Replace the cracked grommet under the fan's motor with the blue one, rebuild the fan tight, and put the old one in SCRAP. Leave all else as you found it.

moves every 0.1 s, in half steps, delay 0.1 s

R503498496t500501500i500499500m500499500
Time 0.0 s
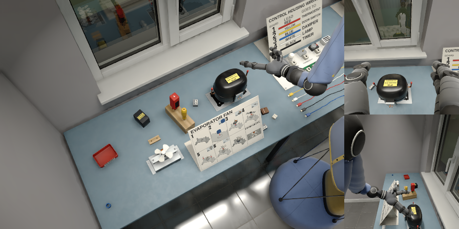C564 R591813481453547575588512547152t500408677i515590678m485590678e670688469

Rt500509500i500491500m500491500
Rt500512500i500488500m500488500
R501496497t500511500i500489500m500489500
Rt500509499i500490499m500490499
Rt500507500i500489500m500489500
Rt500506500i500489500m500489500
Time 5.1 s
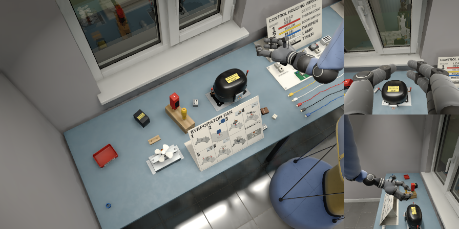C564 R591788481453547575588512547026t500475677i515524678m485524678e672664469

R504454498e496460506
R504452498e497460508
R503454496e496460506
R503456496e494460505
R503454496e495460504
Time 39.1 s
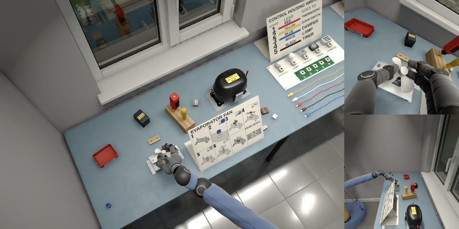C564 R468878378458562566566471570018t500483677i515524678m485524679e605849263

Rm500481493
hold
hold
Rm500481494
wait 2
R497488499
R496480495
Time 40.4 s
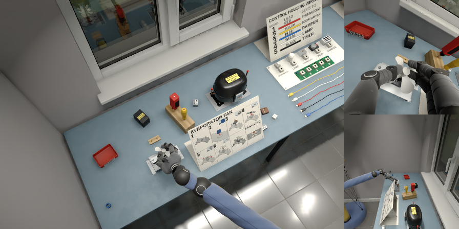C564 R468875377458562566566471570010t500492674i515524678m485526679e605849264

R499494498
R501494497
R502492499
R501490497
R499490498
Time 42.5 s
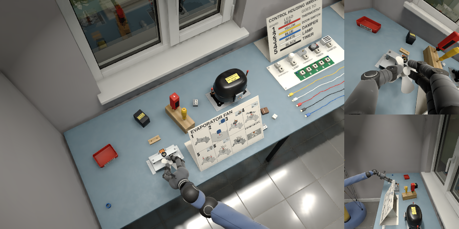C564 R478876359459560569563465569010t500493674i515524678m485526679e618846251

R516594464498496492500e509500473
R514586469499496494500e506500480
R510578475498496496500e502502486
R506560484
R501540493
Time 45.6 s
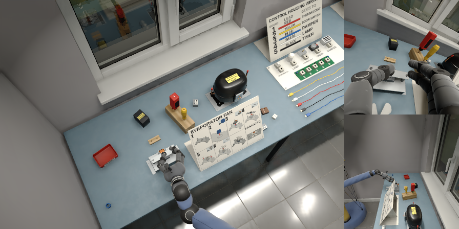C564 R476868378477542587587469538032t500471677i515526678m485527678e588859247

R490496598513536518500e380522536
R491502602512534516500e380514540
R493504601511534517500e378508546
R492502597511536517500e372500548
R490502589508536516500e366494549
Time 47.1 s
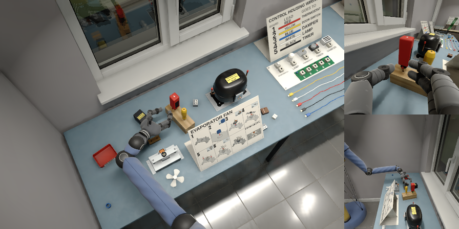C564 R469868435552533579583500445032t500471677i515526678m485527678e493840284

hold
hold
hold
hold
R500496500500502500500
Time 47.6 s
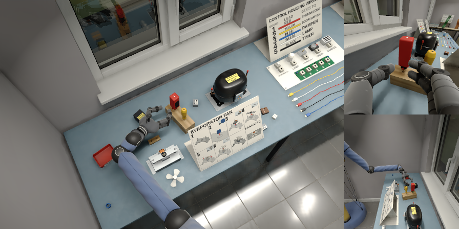C564 R469868435553534578582500443032t500471677i515526678m485527678e492840284

R503496501
hold
hold
hold
hold
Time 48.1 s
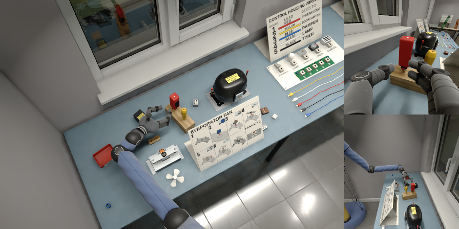C564 R469868436554534577582500443032t500471677i515526678m485527678e491839285

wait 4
R505494496
hold
R503494496
hold
hold
R510500506500504500500t500497500i500504500m500504500
R516506515500508500500t500489500i500512500m500511500e460466519
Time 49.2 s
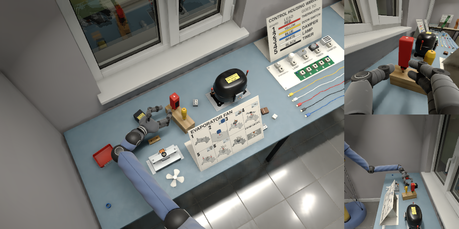C564 R470868436554534577582500442032t500471677i515526678m485527678e491838285

R519508520500512500500e443456521
R516510519498512501500e446452522
R519506522500508500500e465460533
R525504524500506500500
R529502524500506500500
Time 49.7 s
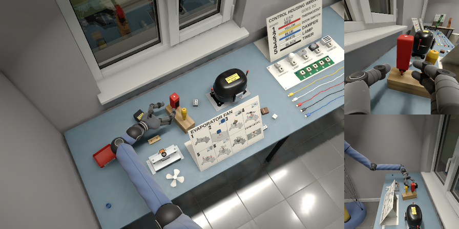C564 R475871442561534572576500435054t500461677i515538678m485538678e482830290

R531500527499506503500
R532500529
R528500526500504500500
R519496515
R506496504
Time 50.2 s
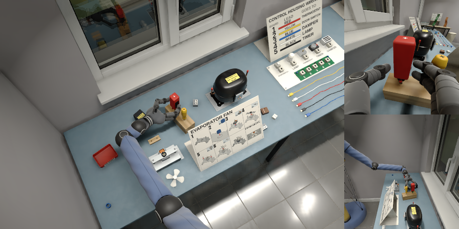C564 R481872449564534569574500432055t500460677i515538678m485538678e482826297

hold
hold
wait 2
Rt500506500i500495500m500495500
hold
Rt500506500i500495500m500495500
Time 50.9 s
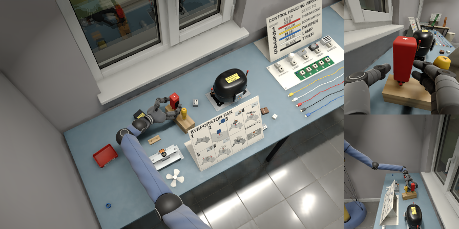C564 R482873450564534569573500432051t500463677i515536678m485536678e482825298

Rt500506500i500495500m500495500
Rt500506500i500495500m500495500
Rt500506500i500499500m500495500
Rt500502500i500499500m500499500
Rt500512495i500490497m500491497
Rt500523490i500481494m500482494
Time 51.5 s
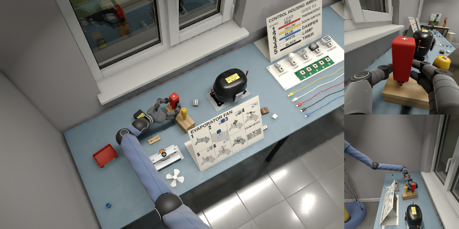C564 R482873449564534569573500432039t500470677i515533679m485531679e482825298

Rt500531486i500474491m500475491
R504478498t500529488i500475492m500476492
R504446498m500475492
R504420498
R503412496e484490499
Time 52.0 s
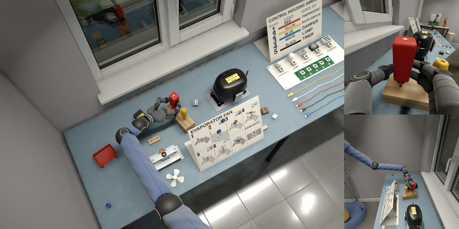C564 R482866450564534569573500432035t500472676i515531678m485530678e482826296

R502416495500496500500e483498488
R501420493500488500500e494514474
R497438479502480499500e505538446
R493458457502470499500e525562419
R487478435502464499500e550580405
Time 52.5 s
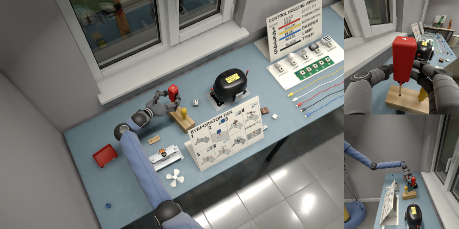C564 R481848447556536575580500440035t500472676i515531678m485530678e483835283

R484484426502462499500e569582404
R484490417502462499500e579578406
R488492410502462499500e587570405
R493492403502462499500e594564401
R498490394502462499500e602558399
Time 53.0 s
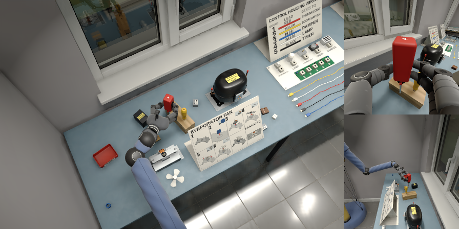C564 R476846427527536589596499471035t500472676i515531678m485530678e504855256

R503490387503462501500e611554400
R509492385503464501500e621546401
R519494387502464499500e633536407
R529496390500464500500e648526411
R536506400500466500500
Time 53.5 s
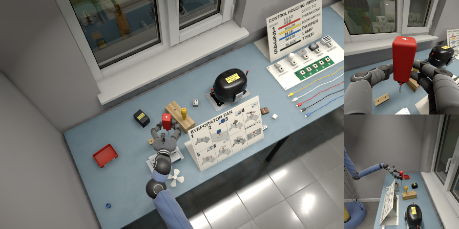C564 R476844398497535593600499504035t500472676i515531678m485530678e535866229

R535518416501472502500
R526520443501480502500
R512512474
R502504495
hold
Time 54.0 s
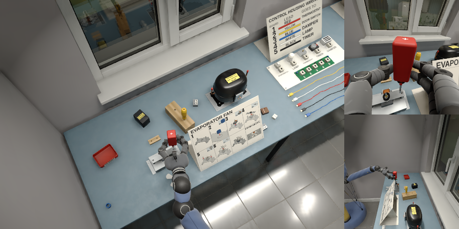C564 R482847382480535591598500521035t500472676i515531678m485530678e556866218

hold
hold
R505494496
hold
hold
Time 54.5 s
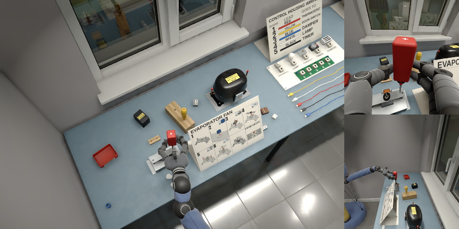C564 R482848382480535591598500521035t500472676i515531678m485530678e557866218

hold
hold
R511502508502500499500
R517506516504500500500
R515504513
R506498504
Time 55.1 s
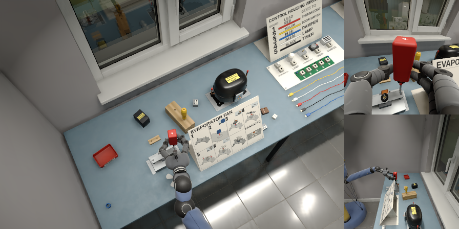C564 R484849385480534592598499521035t500472676i515531678m485530678e559866219

hold
hold
hold
hold
hold
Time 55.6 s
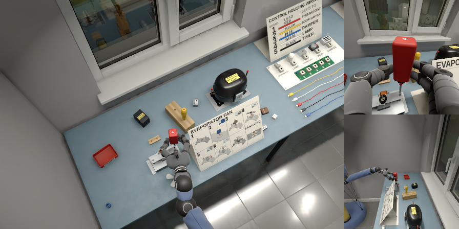C564 R484849385480534592598499521035t500472676i515531678m485530678e559866219

hold
R503498496
R502500495
R502506495
R502510495
R503512496
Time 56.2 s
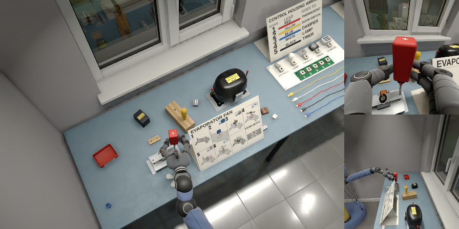C564 R484851385480534592598499521035t500472676i515531678m485530678e560866218

R503510496
hold
hold
hold
Rt500527490i500475492m500475491
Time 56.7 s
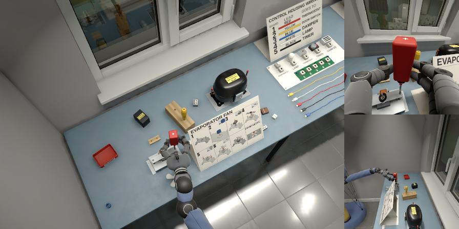C564 R484852384480533592598499521035t500472676i515531678m485530678e560866218

R502508499
hold
hold
hold
hold
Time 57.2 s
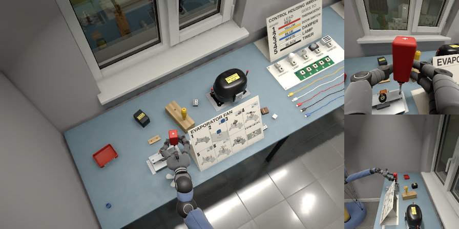C564 R484852385480533592598499521035t500472676i515531678m485530678e560866218

hold
hold
hold
hold
hold
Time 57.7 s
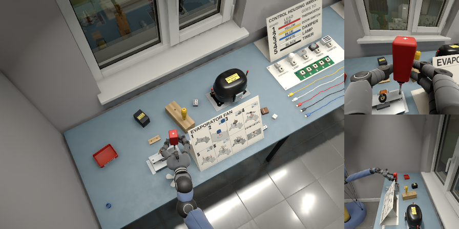C564 R484851385480533592598499521035t500472676i515531678m485530678e560866218

hold
hold
Rt500529487i500476492m500477492
hold
hold
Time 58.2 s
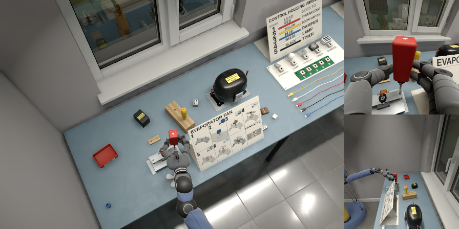C564 R484851385480533592598499521035t500472676i515531678m485530678e560866218

hold
hold
hold
hold
hold
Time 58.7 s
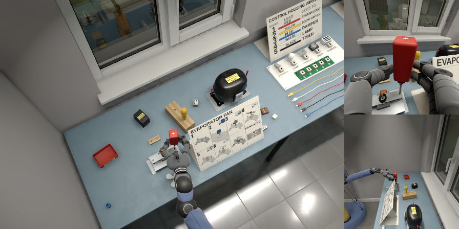C564 R484851385480533592598499521035t500473675i515531678m485530678e560866218

hold
hold
hold
hold
hold
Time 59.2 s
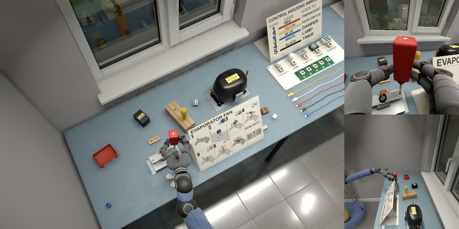C564 R484851385480533592598499521035t500473675i515531678m485530678e560866218

R502494499e503500510
R501478497e498500514
R497466493499498498500
R489460481500494500500
R478468464501488502500
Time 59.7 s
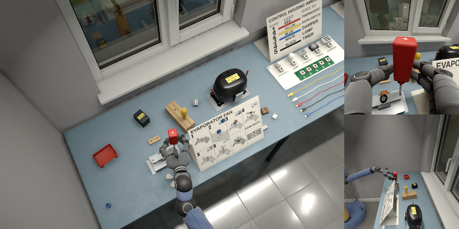C564 R482847384478534591597499523035t500473675i515531678m485530678e560866219

R468476451501482502500
R461486448500480500500
R457488452500478500500
R450500466501476502500
R445508478501474502500e555494536
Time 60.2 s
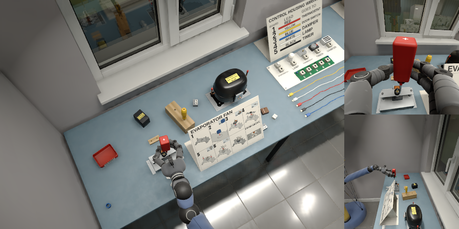C564 R473844373465534587593499538035t500473675i515531678m485530678e566865216

R439514485501474502500e551494546
R443514488500474500500
R464508491
R488502494500492500500t500528489i500475492m500475492
hold
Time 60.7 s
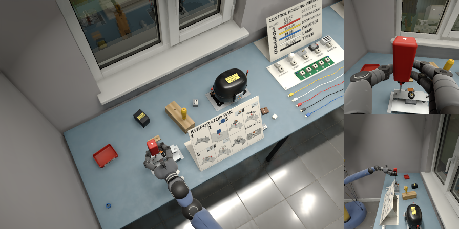C564 R459848370450534580585499553035t500473675i515531678m485530678e575864224

R504494498501498502500
hold
R501496497
hold
hold
hold
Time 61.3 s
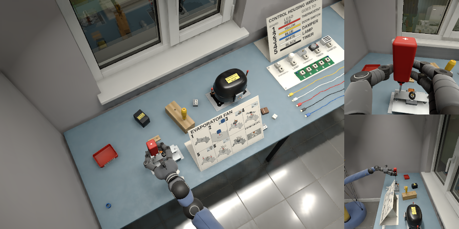C564 R459848370449534579584500554035t500473675i515531678m485530678e576864225

hold
R496500495
R490502494
R486504494
R486504494
R493502495
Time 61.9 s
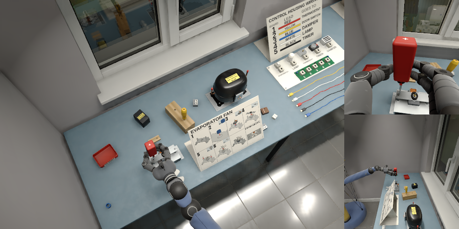C564 R457849369449534579584500554035t500473675i515531678m485530678e574864224

R500498496
hold
hold
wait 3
R501498497
R501500497
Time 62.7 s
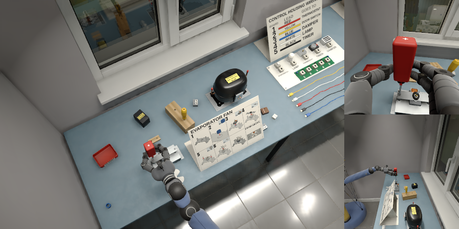C564 R456850369449534579584500554035t500473675i515531678m485530678e573865223

R501504497
R503508496
R503512496
R504512498
hold
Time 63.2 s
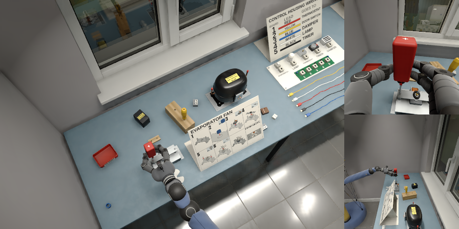C564 R456852369449533579584500554035t500473675i515531678m485530678e573864222

hold
hold
hold
hold
R501506497
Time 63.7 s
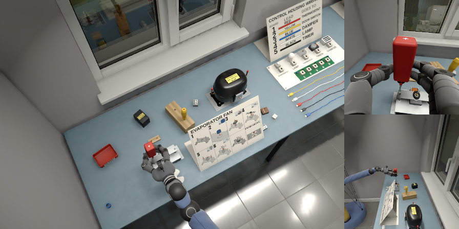C564 R456852369449533579584500554035t500473675i515531678m485530678e574864222

hold
hold
hold
hold
hold
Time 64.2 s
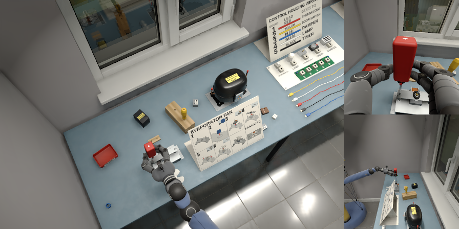C564 R456852368449533579584500554035t500473675i515531678m485530678e573864222

hold
hold
hold
hold
hold
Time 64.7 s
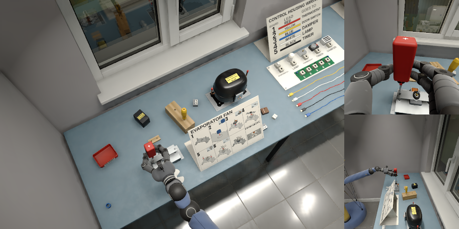C564 R456852368449533579584500554035t500473675i515531678m485530678e573864222

hold
hold
hold
hold
hold
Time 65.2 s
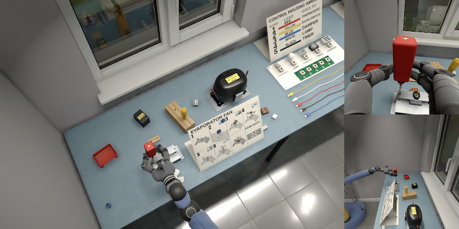C564 R456851368449533579584500554035t500473675i515531678m485530678e573864222

hold
hold
hold
hold
hold
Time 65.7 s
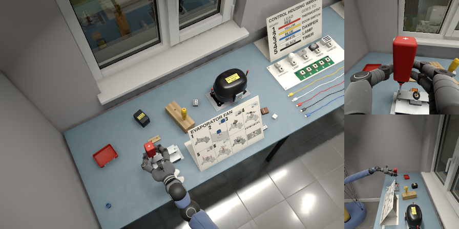C564 R456851368449533579584500554035t500473675i515531678m485530678e573864223

hold
hold
hold
hold
hold
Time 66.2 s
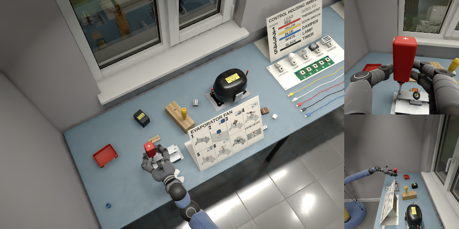C564 R456851368449533579584500554035t500473675i515531678m485530678e573864223

R502490499
R501468502499502498500
R501456520500508500500
R500460536500516500500
R499474558500526500500
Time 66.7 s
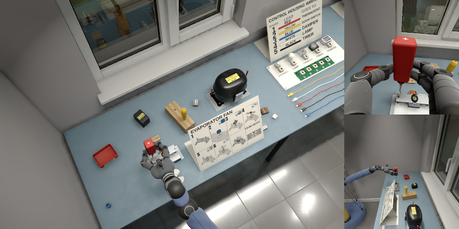C564 R456846372452534581586500551035t500473675i515531678m485530678e570865224

R502486577502534499500e377508531
R507494588502540499500e369502541
R516496592500542500500e371494549
R527498593500542500500
R535500596500540500500
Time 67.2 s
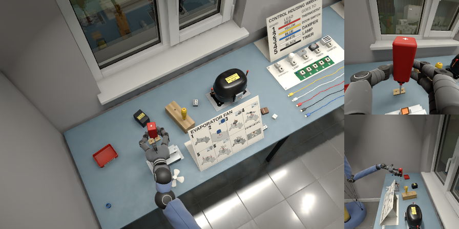C564 R460844397482533593598500519035t500473675i515531678m485530678e537865235

R540502596500540500500
R543500599499542498500e398470583
R541502598499542498500e401464590
R538502597500540500500e403456594
R535504585500540500500e403450589
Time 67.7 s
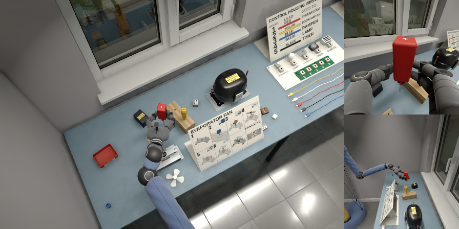C564 R471846423514533593599500485035t500473675i515531678m485530678e513858255

R529502573500540500500e405444588
R522504560500540500500
R519504553499540498500
R516506548499540498500
R516506548500540500500
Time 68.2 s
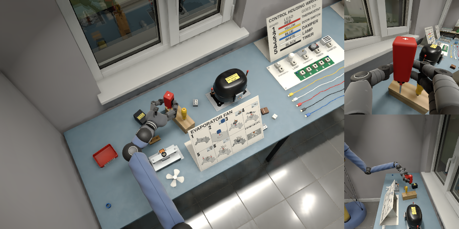C564 R477849440546533583588500452035t500473675i515531678m485530678e490843275

R516506548498540501500
R515504546498536501500
R511500528500522500500
hold
hold
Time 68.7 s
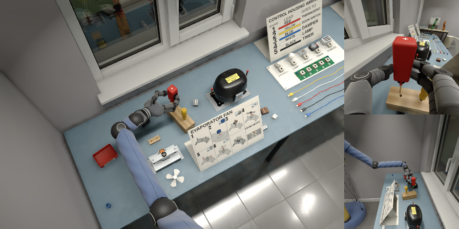C564 R481852449564532569573500432035t500473675i515531678m485530678e477825292

hold
R501494497
hold
hold
R502498499
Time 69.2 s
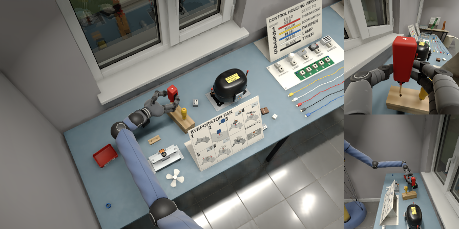C564 R481851449564533569574500432035t500473675i515531678m485530678e477825292

hold
hold
hold
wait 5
R505492496500502500500
hold
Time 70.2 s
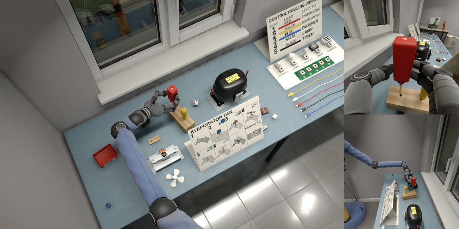C564 R481851449564533569574500432035t500473675i515531678m485530678e477825293

R503492496
hold
hold
R507508497
R510522497498500501500
R509534496
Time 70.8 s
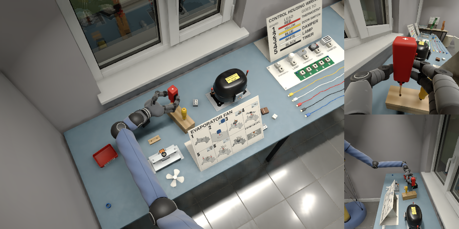C564 R482854449565533569573499432035t500473675i515531678m485530678e477825293

R505536497
R503548496
R501556497
R502560495
R503548496
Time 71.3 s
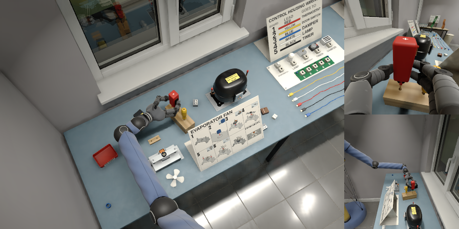C564 R482868449565533569573499432035t500473675i515531678m485530678e477824294

R503524496
R503504496
hold
hold
Rt500521493i500481494m500481494
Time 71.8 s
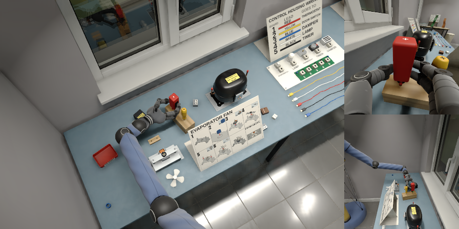C564 R482872449565533569573500432035t500472676i515531678m485530678e477824294

Rt500507498i500493498m500493498
Rt500499500i500501500m500501500
Rt500498500i500502500m500502500
R503494496t500498500i500503500m500503500
Rt500497500i500504500m500504500
Rt500493500i500505500m500505500
